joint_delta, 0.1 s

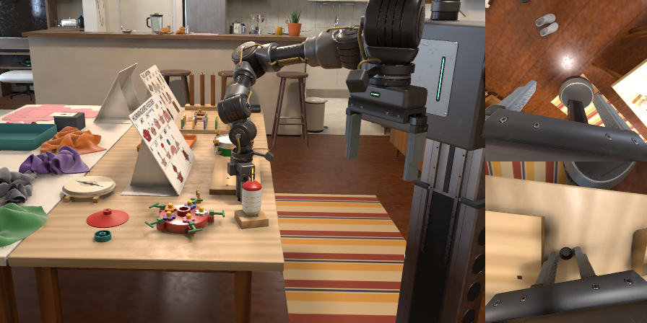R joints 65 70 -103 115 -59 -22 143, 342 -432 15, 0 0 -100, 23 97 0, 34. L joints 124 33 -113 97 -84 27 150, 544 295 369, 0 0 -100, 0 -100 0, 110. Torso joints 796. Base. Camera 1104 792 597, -50 -81 -31, -85 52 2

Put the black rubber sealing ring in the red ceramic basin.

R500500500500500500500466 B500500500
